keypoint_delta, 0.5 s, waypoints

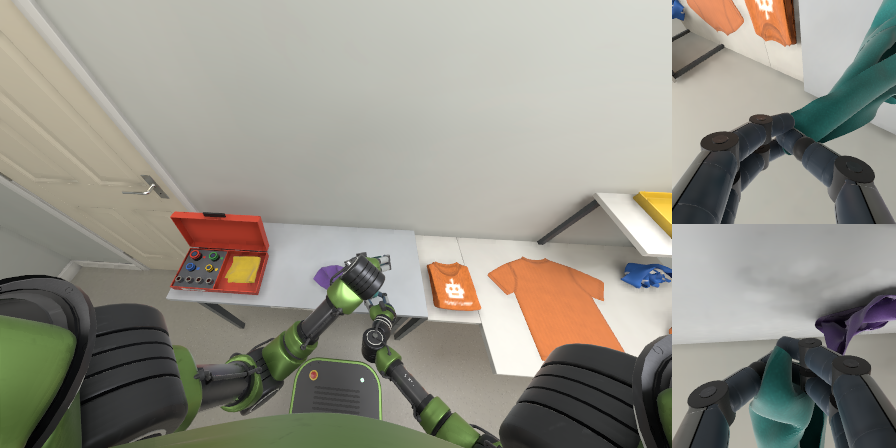R 142 883 309, -19 50 85, -98 0 -21, 0, tips 0 -6 145, 12 3 146, -12 2 147. L 151 642 324, 65 59 48, -75 60 28, 0, tips 0 2 145, 12 0 146, -12 -2 147. Base. Camera 951, 0 81 59, 100 0 0

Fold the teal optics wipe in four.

R504502502500499501500499501t500521488i500483491m500481490 L505502498501501500501501500t500480489i500515492m500518491 B500500500
